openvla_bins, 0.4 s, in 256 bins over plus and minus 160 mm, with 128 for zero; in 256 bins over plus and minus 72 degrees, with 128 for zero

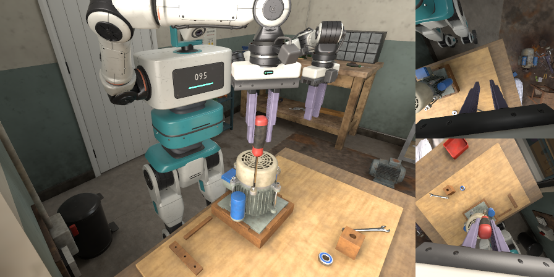R 119 -6 537, 3 87 49, -100 6 -4, 29. L 360 -83 800, 2 87 49, 83 -29 48, 30. Base. Camera 597, -2 -87 -49

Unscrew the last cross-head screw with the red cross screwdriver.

127 132 130 129 164 148 1 128 128 128 128 128 128 59 128 128 128
